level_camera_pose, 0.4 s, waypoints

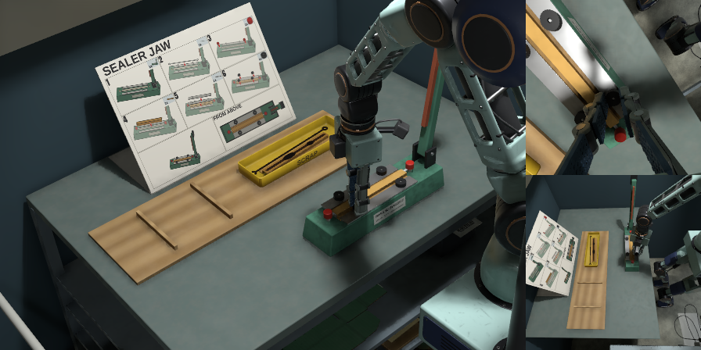R 107 1061 1261, 0 100 1, 29 1 -96, 19. Base. Camera 1151, -5 61 79, 100 8 0
R527765565500600501529501404019 B500500500

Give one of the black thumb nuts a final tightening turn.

R527765565500600501530501404036
